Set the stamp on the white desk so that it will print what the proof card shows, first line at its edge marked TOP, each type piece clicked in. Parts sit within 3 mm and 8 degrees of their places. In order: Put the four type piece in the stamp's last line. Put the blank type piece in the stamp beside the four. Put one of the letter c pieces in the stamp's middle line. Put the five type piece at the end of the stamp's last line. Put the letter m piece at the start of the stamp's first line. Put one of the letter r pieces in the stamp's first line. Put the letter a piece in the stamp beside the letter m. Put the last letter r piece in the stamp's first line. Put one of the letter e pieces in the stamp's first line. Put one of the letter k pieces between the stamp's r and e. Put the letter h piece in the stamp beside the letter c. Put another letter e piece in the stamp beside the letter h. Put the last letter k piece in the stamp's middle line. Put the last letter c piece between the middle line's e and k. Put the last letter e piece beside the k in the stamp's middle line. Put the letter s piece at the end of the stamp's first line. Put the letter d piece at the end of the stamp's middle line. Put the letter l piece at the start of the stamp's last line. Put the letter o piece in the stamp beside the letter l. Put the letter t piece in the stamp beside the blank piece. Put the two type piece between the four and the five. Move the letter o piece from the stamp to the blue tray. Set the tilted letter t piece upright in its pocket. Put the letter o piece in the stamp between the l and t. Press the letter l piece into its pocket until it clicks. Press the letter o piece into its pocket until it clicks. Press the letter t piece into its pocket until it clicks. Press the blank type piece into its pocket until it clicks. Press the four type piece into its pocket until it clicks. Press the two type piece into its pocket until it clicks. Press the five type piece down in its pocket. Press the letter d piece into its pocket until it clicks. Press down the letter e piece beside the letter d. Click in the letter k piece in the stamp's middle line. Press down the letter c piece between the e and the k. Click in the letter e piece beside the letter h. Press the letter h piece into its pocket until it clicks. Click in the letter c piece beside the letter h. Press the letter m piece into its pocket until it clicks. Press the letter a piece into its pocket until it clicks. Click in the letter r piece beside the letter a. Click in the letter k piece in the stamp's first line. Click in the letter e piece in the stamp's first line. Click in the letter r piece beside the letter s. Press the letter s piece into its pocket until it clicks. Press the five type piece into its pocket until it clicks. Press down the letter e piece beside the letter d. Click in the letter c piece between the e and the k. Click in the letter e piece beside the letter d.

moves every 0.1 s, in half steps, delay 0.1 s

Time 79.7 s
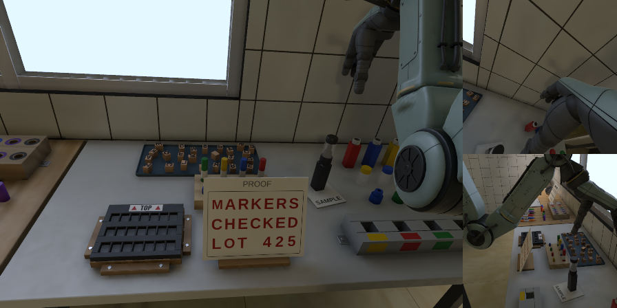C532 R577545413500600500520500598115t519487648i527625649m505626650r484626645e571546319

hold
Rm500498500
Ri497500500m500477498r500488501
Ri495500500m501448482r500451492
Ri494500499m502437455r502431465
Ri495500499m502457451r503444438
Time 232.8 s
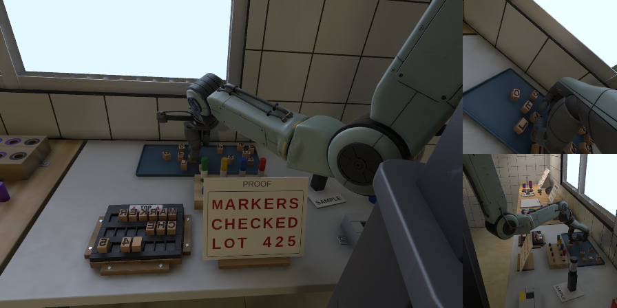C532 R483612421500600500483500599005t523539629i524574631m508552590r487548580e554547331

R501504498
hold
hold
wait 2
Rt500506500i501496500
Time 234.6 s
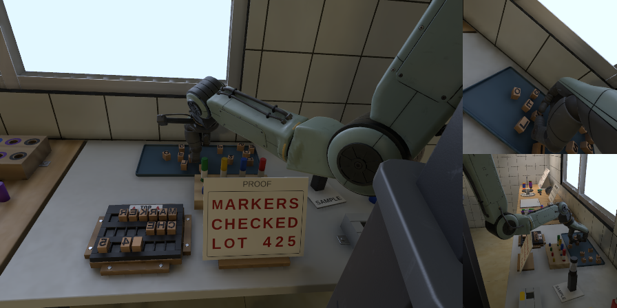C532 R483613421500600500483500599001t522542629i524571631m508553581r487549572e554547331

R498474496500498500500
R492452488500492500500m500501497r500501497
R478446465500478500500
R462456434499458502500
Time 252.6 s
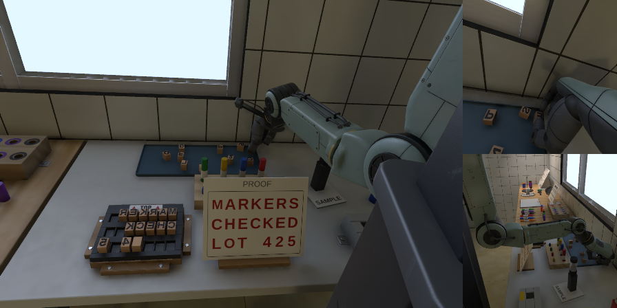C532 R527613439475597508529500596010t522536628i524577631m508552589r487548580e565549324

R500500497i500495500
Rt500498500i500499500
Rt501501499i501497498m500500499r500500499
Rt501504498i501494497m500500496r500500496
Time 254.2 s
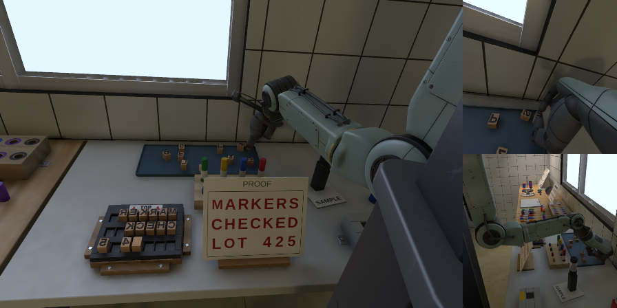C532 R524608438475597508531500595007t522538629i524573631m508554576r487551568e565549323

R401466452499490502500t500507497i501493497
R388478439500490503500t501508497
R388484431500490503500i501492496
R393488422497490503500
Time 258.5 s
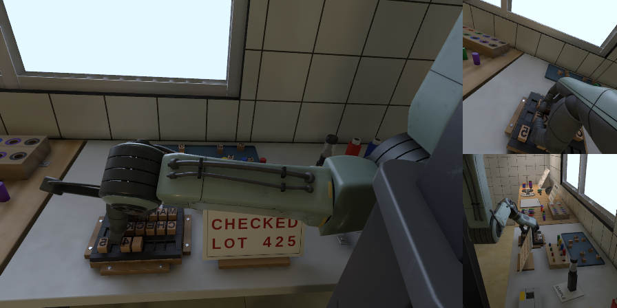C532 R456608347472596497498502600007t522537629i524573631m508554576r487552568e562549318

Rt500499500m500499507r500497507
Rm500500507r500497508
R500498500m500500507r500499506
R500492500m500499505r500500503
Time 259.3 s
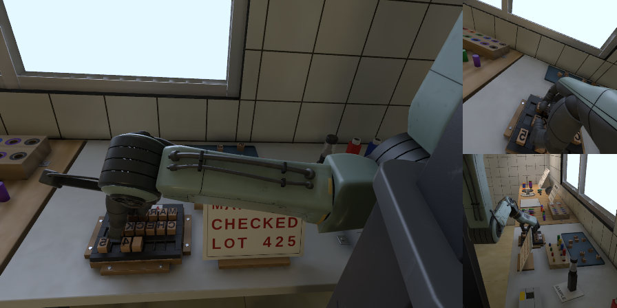C532 R455606348473596497497502600010t522535629i524576631m508552587r487548578e562549318

R497482582503472487500m500500501
R503490591503470487500
R510492591503470487500
R518494591505470488500
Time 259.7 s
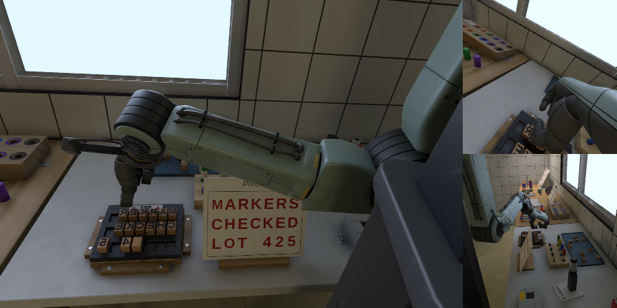C532 R455601366484598494476502597010t522536629i524577631m508552589r487549580e559549320

R524496591506472490500
R531498589508472488500
R537500588509472489500
R542500588509472489500
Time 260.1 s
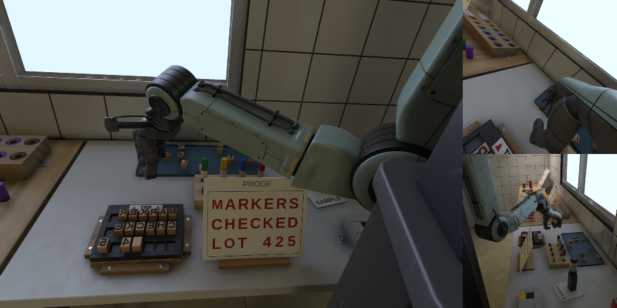C532 R460600386494600494455502589010t522536629i524577631m508552589r487549580e557548323

R548502585509472489500
R553504582509472489500
R559504578511472491500
R563504577509472492500
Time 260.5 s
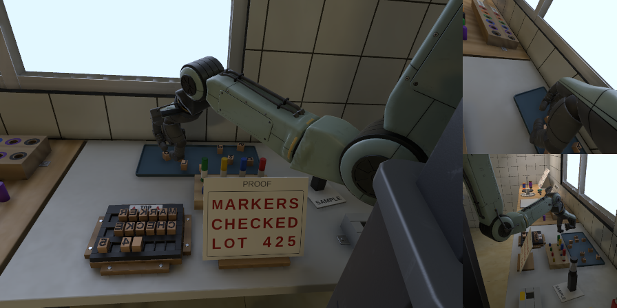C532 R470601403501600499438502579010t522536629i524577631m508552589r487549580e557548328

R566506574509472492500
R570506569511472491500
R574508565511474491500
R576508559511474494500
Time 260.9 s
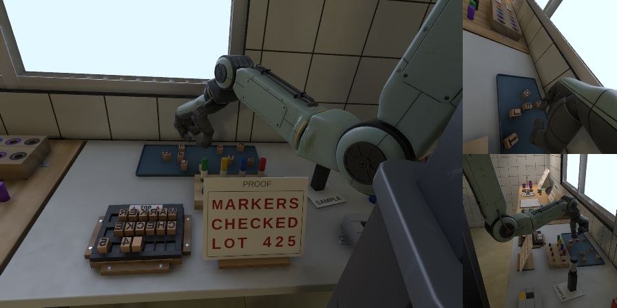C532 R486602422507599508421501562010t522536629i524577631m508552589r487549580e558548332

R579510556511472494500
R583514551511472494500
R584514547512474495500
R578518539512476495500
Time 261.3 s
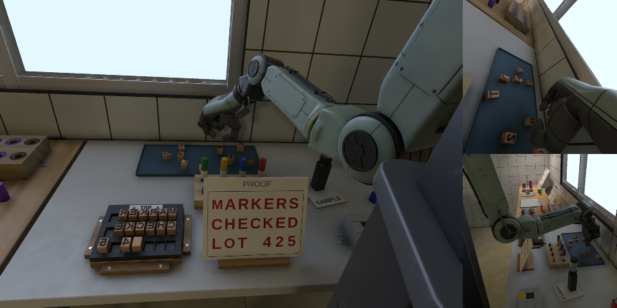C532 R503604435509598518410500544010t522536629i524577631m508552589r487549580e560547337

R567522530510480495500
R545528518505488497500
R522532509503494497500
R509526502
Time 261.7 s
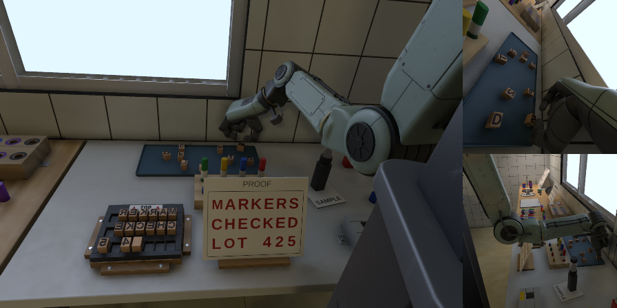C532 R518609442507596526405499530010t522536629i524577631m508552589r487549580e563547340

R501512498
R500504500
hold
hold
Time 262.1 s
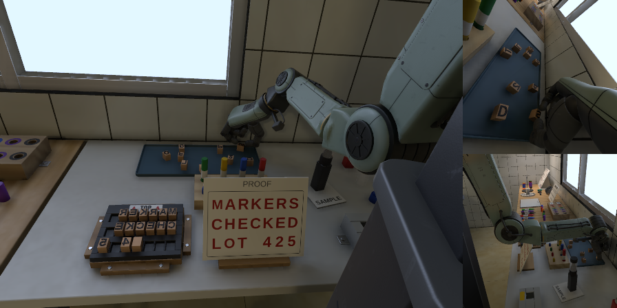C532 R519613443508596526404500529010t522536629i524577631m508552589r487549580e563546340

hold
hold
R497498500500498500500
hold
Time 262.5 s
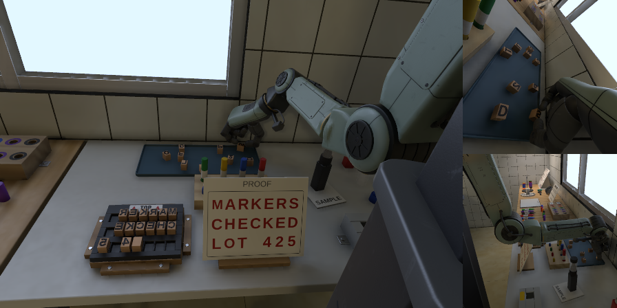C532 R519613443508596526404500529010t522536629i524577631m508552589r487549580e563546340

R497500500502498501500
hold
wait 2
Rt500503500i500496500
Rt500505500i500494500
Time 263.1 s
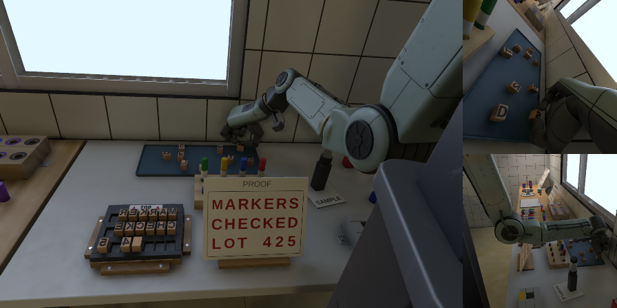C532 R518613443507596527404500528010t522536629i524577631m508552589r487549580e563546340

hold
Rt500499499i500499499
Rt501502498i501497498m500500499r500500499
Ri501496498m500500497r500500497
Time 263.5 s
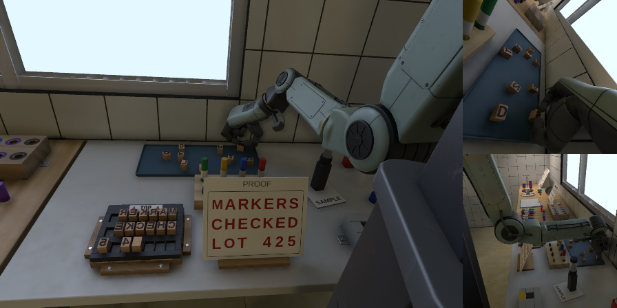C532 R518613443507596527404500528006t522538630i524573632m508552589r487549580e563546340

Rt501504498i501496498m500500496r500500496
Rt501505498i501495498m500500496r500500496
Ri501494498m500500496r500500497
Rt501506498i501494497m500500496r500500497
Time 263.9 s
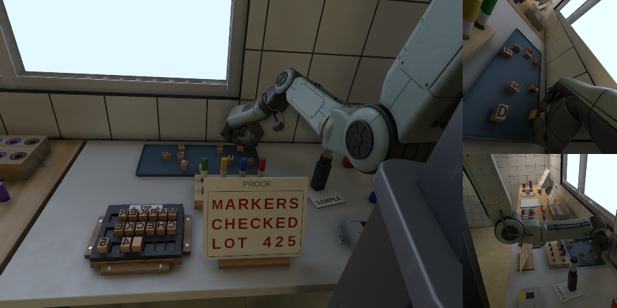C532 R518613443507596527404500528006t522537628i524573631m508552585r487549575e563546340

Rt501507498i501493497m500500496r500501497
R500496500
R500490500t501508497i501492496m500500497r500501497
R495474493500496500500
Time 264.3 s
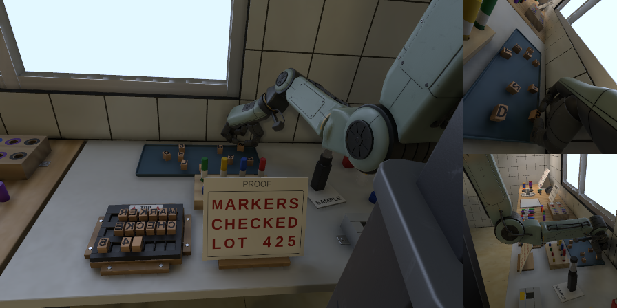C532 R518613443507596527404500528006t522537629i524572631m508552580r487550572e563546340

R488452484500490500500m500501497r500501497
R469448462498476499500
R446460431498458499500
R432474414497446500500
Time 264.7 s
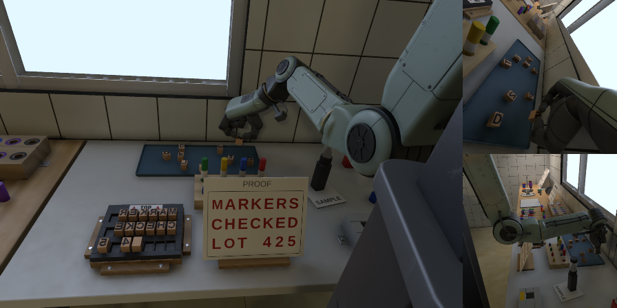C532 R515604439505596527402500519006t522537629i524572631m508553577r487551568e563547338

R425480407497442500500
R425486407496440499500
R426488405496440499500
R426490405496440499500m500501499r500501499
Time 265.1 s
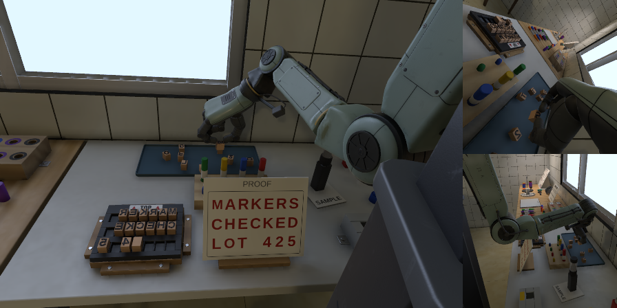C532 R499599419495596527403501476007t522537629i524572631m508553576r487551568e561547335

R423494406497440500500
R423494406497440500500
R423496406496440499500
R422498407496440499500
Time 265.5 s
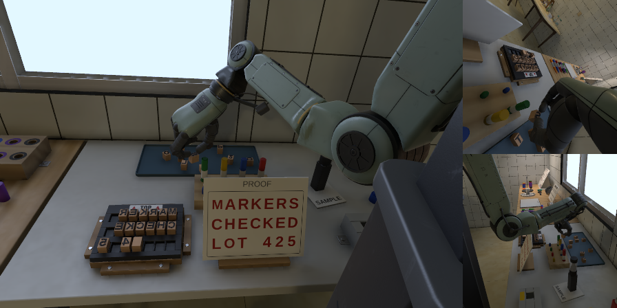C532 R482597398485597521423502436007t522537629i524572631m508554576r487552567e556547336

R422500407498440499500
R423502406498440499500
R423504406496440499500
R426508411496444499500
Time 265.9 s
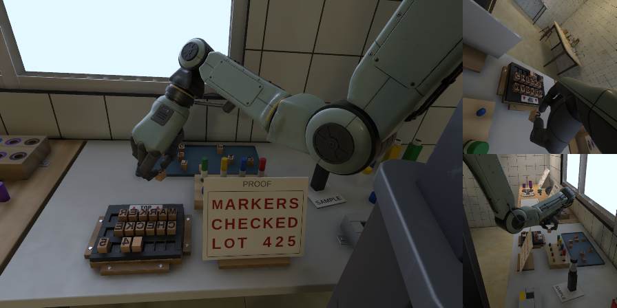C532 R465597377480597513459503409007t522537629i524572631m508554576r487552567e546544339

R431510421498448499500
R445514435500458500500
R462516453499470502500
R478516473499482502500
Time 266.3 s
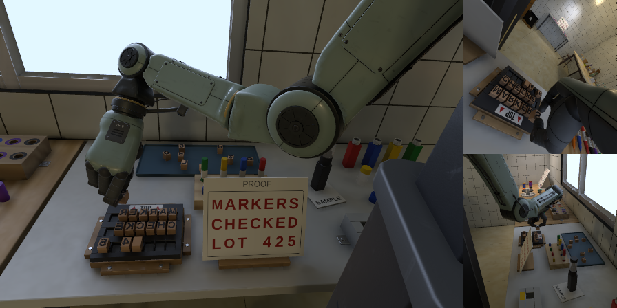C532 R450600359478598504496503400007t522537629i524572631m508554576r487552567e531540341

R492512491
R498506499
hold
R500500500500500500500
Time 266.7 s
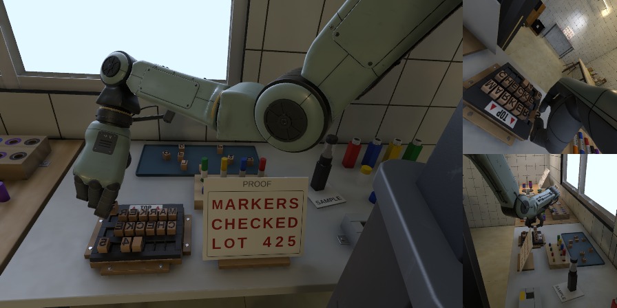C532 R447603355478597502504503400007t522537629i524572631m508554576r487552567e528538341

hold
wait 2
R500504500502500501500
R500510500503500503500
R501514498503498503500
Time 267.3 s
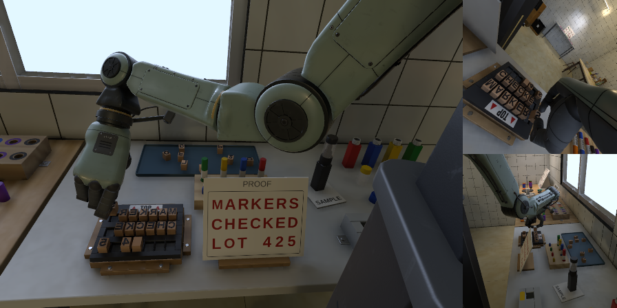C532 R447603355477597502504503400007t522537629i524572631m508554576r487552567e528538341

R501518498
R500518500
R500514500
R500510500
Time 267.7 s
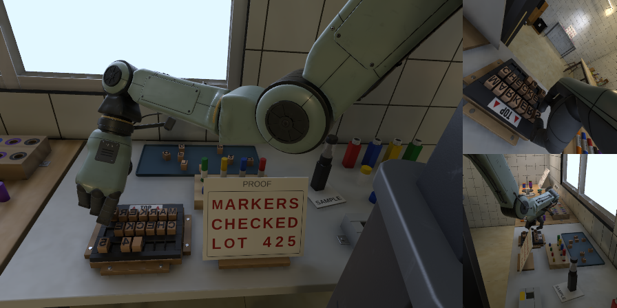C532 R447607355476597503505504400007t522537629i524572631m508554576r487552567e528538341

hold
R503506500
R500502500
R500500500t500509495i501493497
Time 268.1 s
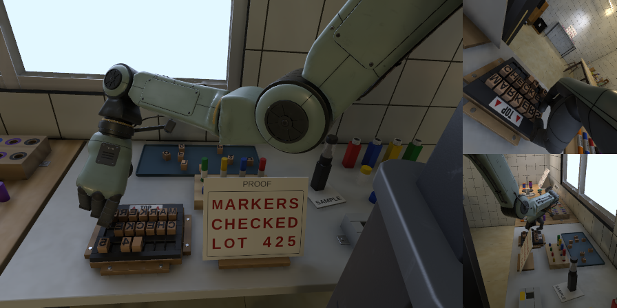C532 R447608355476597503505504400007t522537629i524572631m508554576r487552567e528538341

hold
Rt500507497i501495498
Rt501502499i501498499
Rt501499500i500500499
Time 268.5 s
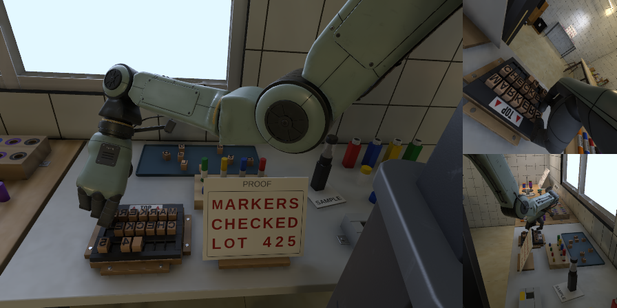C532 R447608355476597503505504400007t522537629i524572631m508554576r487552567e528538341

hold
Rt500498501i500501500
Rt500498500i500502500
Ri500504500m500499505r500498504
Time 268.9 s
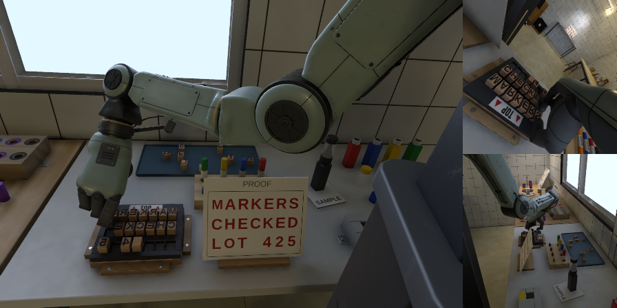C532 R447608355476597503505504400008t523536629i524573630m508554576r487552567e528538341

Rt500500499m500498509r500499506
R500498500m500498509r500499507
R500492500m500500507r500499507
R502486504500502500500t500501500m500500505r500499506
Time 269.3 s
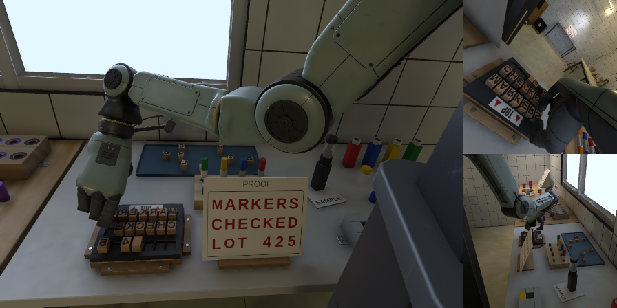C532 R447608355476597503505504400010t523535629i524576630m508552585r487550574e528538341

R514476526500512497500r500499504
R527470554498524496500
R543474581498536496500m500500501
R559482597498544493500
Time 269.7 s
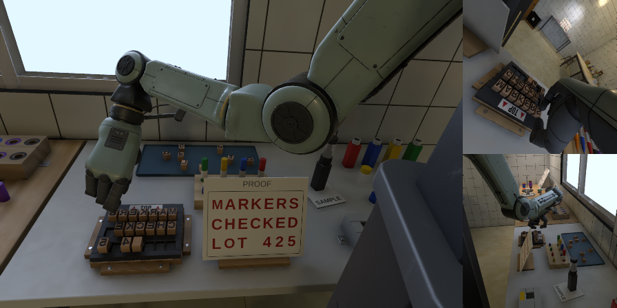C532 R451603364478597506492504400009t523536629i524577631m508552589r487549579e531539342

R570490602497548492500
R576494601497550492500
R581500595497552492500
R587502592497552492500
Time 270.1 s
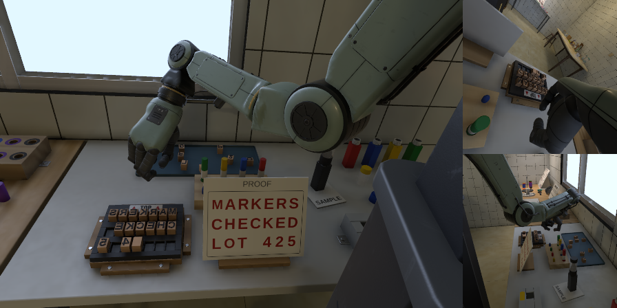C532 R467600386487599509456502410009t523536629i524577631m508552589r487549579e540541347

R592504586495552493500
R597506580495554493500
R602508574494554495500
R606510570494554495500
